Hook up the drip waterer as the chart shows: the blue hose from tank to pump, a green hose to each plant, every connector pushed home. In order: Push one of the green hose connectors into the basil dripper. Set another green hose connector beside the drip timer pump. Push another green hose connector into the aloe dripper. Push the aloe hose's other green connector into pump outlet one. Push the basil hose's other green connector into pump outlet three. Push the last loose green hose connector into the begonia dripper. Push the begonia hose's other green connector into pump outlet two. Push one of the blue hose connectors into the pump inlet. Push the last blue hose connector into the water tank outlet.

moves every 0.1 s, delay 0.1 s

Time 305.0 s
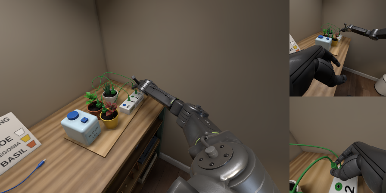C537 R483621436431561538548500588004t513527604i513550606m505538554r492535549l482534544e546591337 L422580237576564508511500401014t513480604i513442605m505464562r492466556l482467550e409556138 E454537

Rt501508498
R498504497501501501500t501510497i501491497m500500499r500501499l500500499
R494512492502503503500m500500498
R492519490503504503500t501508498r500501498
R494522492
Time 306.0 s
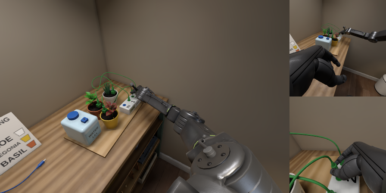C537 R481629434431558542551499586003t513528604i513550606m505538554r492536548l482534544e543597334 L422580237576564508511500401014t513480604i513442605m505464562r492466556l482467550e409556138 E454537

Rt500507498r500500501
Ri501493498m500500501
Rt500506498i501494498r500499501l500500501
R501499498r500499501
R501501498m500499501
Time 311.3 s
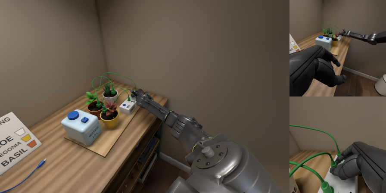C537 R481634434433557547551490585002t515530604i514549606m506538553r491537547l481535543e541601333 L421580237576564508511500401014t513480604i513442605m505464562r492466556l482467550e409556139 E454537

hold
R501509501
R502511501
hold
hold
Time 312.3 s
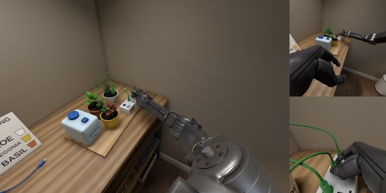C537 R481635434432558546551491586002t515530604i514550606m506538553r491537547l481535543e541601332 L421580237576564508511500401014t513480604i513442605m505464562r492466556l482467550e409556139 E454537

R502499499493500503500t500501500i500499500
R501497500
R501496499e504494504
R501497499499500501500
R501498499t500500499i500501499
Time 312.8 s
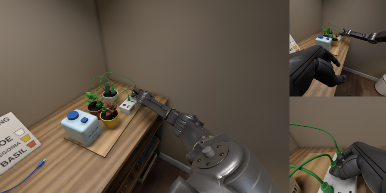C537 R482635432431559542551499586005t515528605i514551606m506538553r491537547l481535543e543599333 L422579237576564508511500401014t513480604i513442605m505464562r492466556l482467550e409556138 E454537

R501499499t499495499i499505498m500499502r500500501l500500501
Rt498494499i499506498m500499506r500498505l501498504
Rt498495500i499505499m500498506r500499503l500499503
R501499498t498498501i499501501m500499506r500498505l501498504
R505496496t499500501m500500504r500500503l500500502
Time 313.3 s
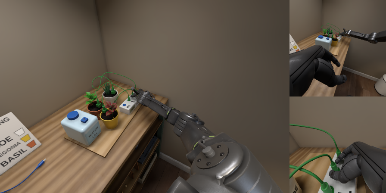C537 R482634432430558542551499586012t513522604i513557605m506536558r491535550l481534546e543598333 L422579237576564508511500401014t513480604i513442605m505464562r492466556l482467550e409556138 E454537

R511492493t500498500i500501500m500500502l500500502
R517485489m500500502r500500502l500500501
R522477487i500502500m500501501l501500501
R520464488l501500501
R516453490r500500501
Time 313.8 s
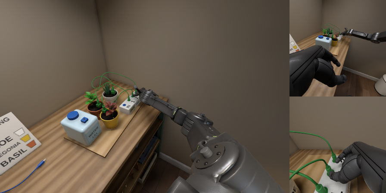C537 R487629429431558542552499586015t513520604i513558605m506536562r491534554l482533549e551598332 L422579237576564508511500401014t513480604i513442605m505464562r492466556l482467550e409556138 E454537

R509443494l500500501e525473507
R504439496
R502442498r500499501
R501448498
R501464499
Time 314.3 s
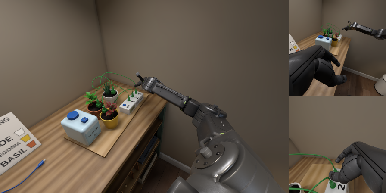C537 R490608428431558542552499586015t513520604i513559606m506537562r491534555l482533550e561588335 L422580237576564508511500401014t513480604i513442605m505464562r492466556l482467550e409556138 E454537

Rl501499500
hold
hold
hold
hold
B500504500
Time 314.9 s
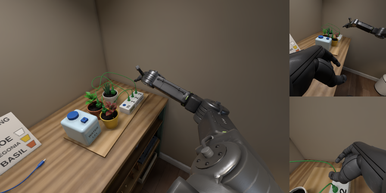C537 R490601428430558542551500586015t513520604i513559606m506537562r491533556l482532550e562585336 L422580237576564508511500401014t513480604i513442605m505464562r492466556l482467550e409556138 E454537

B498516500
B497531501
B495543501
B495549502
B495547501
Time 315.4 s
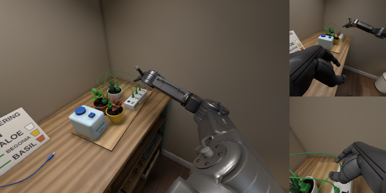C538 R489601427430558542551500586015t513520604i513559606m506537562r491533556l482532550e563585337 L421579236576564508511500401014t513480604i513442605m505464562r492466556l482467550e410556139 E454537

B496538501
R504503504 B498523501
hold
hold
hold
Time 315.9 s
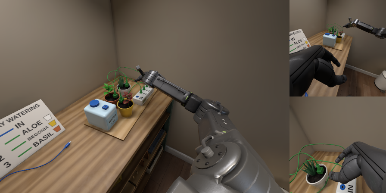C537 R491601428431558542551499586015t513520604i513559606m506537562r491533556l482532550e562585337 L422580238576564508511500401014t513480604i513442605m505464562r492466556l482467550e410556140 E454537

hold
hold
hold
hold
hold
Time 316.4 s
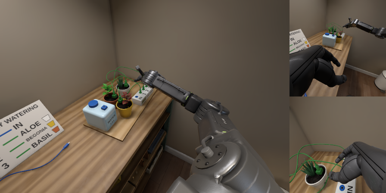C537 R490601428431558542551499586015t513520604i513559606m506537562r491533556l482532550e562585336 L422580237576564508511500401014t513480604i513442605m505464562r492466556l482467550e410556139 E454537

hold
hold
hold
hold
E507501
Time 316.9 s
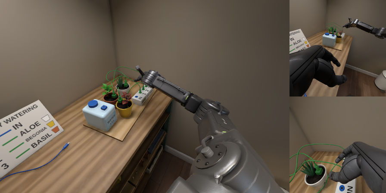C537 R490601428430558542551500586015t513520604i513559606m506537562r491533556l482532550e562585336 L422580237576564508511500401014t513480604i513442605m505464562r492466556l482467550e409556138 E454537

E529504
E561508
E594513
E615516
E619516
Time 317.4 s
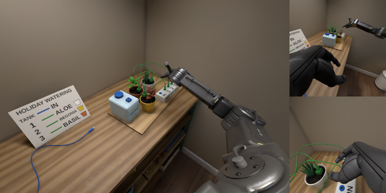C540 R543600424444558559572500569015t513520604i513559606m506537562r491533556l482532550e588584317 L426579258576564488484500401014t513480604i513442605m505464562r492466556l482467550e388555166 E469539

E604514
E573510
hold
hold
hold
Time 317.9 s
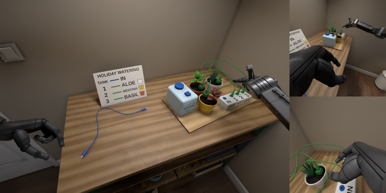C543 R622599388475558577595500532015t513520604i513559606m506537562r491533556l482532550e617583272 L446578288563564457443500418014t513480604i513442605m505464562r492466556l482467550e372554222 E495543

hold
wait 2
R499497499
R497486499500499499500
R493472499499498497500
R483461499497494492500
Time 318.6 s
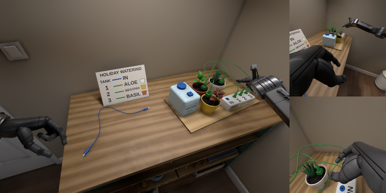C543 R623597387475559577595499531015t513520604i513559606m506537562r491533556l482532550e617583271 L447578289563564456442500418014t513480604i513442605m505464562r492466556l482467550e372554223 E495543

R472457499494491487500
R459463498493488483500
R450471498492487482500
R443481498492486482500
R440487499492486482500e489498519
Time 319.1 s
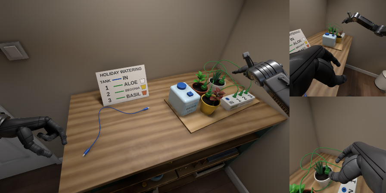C543 R610583387478569569589484544015t513520604i513559606m506537562r491533556l482532550e617578275 L447578289563564456442500418014t513480604i513442605m505464562r492466556l482467550e372554223 E495543

R439493499492486481500
R439496498492486481500
R438497498492486481500
R438497498492486482500
R438498498492486482500
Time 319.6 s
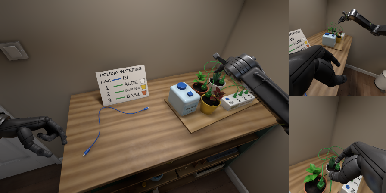C543 R586582386486581557572469562015t513520604i513559606m506537562r491533556l482532550e612579283 L447578289563564456442500418014t513480604i513442605m505464562r492466556l482467550e372554223 E495543

R438498499492486482500e476496528
R437498499493485482500e481477529
R436498498493485482500e486454530
R438498498492486482500e484440531
R440499497492487481500e479437530
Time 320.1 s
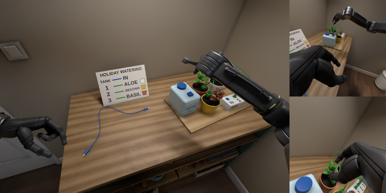C543 R560581386498589546549460578015t513520604i513559606m506537562r491533556l482532550e603574294 L447578289563564456442500418014t513480604i513442605m505464562r492466556l482467550e372554223 E495543

R442499497492487481500e470441530
R442500497492487481500e463448527 Le499500501
R442503498491487482500e458459525
R441509498491486482500e453466523
R443517498491486482500e448470521
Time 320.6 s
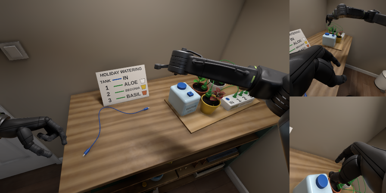C543 R536582385515592537523461589015t513520604i513559606m506537562r491533556l482532550e592551306 L447578289563564456442500418014t513480604i513442605m505464562r492466556l482467550e373554223 E495543

R446525497492486481500e444471518
R453533497492486481500e444474514
R459540498493486482500e444484512
R466546498493486482500e451501510
R472551499492487482500
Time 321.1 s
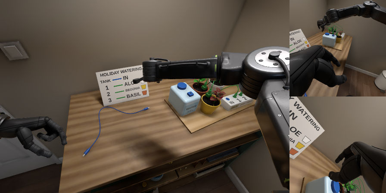C543 R517595384532589531495469595015t513520604i513559606m506537562r491533556l482532550e570541313 L447578289563564456442500418014t513480604i513442605m505464562r492466556l482467550e373554223 E495543

R476555498492486482500
R478557498492486482500
R479558498492486482500
R479558498492486482500
R481556497493487482500e465544497
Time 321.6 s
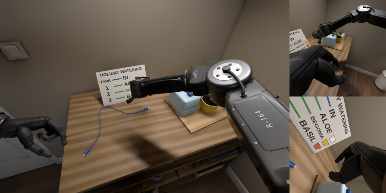C543 R507617384549582529471484594015t513520604i513559606m506537562r491533556l482532550e554550315 L447578289563564456442500418014t513480604i513442605m505464562r492466556l482467550e373554223 E495543

R483553497493487484500e468546495
R487547497495490487500e475544492
R492539498496492491500e481538492
R496526498e488528494
hold
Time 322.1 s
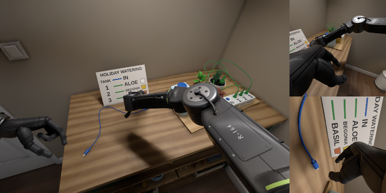C543 R502636384560574530456499590015t513520604i513559606m506537562r491533556l482532550e542566313 L447578289563564456442500418014t513480604i513442605m505464562r492466556l482467550e373554223 E495543

R501505498500499499500
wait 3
R501499499
hold
R502499499
hold
hold
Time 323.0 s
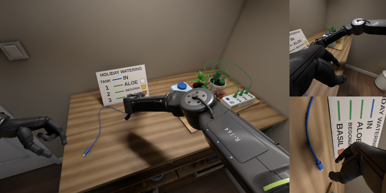C543 R501638384561573531455500589015t513520604i513559606m506537562r491533556l482532550e541570313 L447577289563564456442500418014t513480604i513442605m505464562r492466556l482467550e373554223 E495543

hold
R502509499
R503518500
R503523499
R503521499
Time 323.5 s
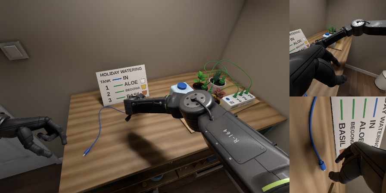C543 R502641384561573530455500589015t513520604i513559606m506537562r491533556l482532550e541571312 L447577289563564456442500418014t513480604i513442605m505464562r492466556l482467550e373554223 E495543

R502518499
R501516499e495518492
R501513499e496517493
R502510499e497515494
hold
